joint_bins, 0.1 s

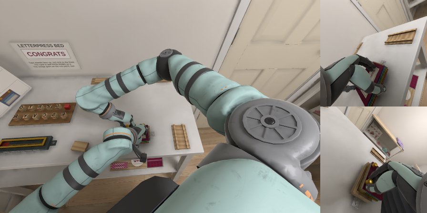R joints 76 35 -89 84 140 -129 -114, 407 -162 868, 0 0 -100, -70 -71 0, 12, tips 12 27 105, 18 53 106, 3 51 106. L joints 49 4 -68 97 47 -81 53, 320 -174 863, 2 -2 -100, -49 87 -2, 52, tips 13 -7 104, 18 -72 105, 3 -72 106. Torso joints 294. Base. Head -40 49. Camera 89 -50 1416, 45 -42 -79, -64 -77 5

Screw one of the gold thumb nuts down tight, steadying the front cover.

126 133 131 122 137 143 145 26 128 127 129 128 128 128 128 127 128 128 128 128 128 128 128 128 170 128 128 128 128 128 128 128 128 128 128 128 128 128 128 128
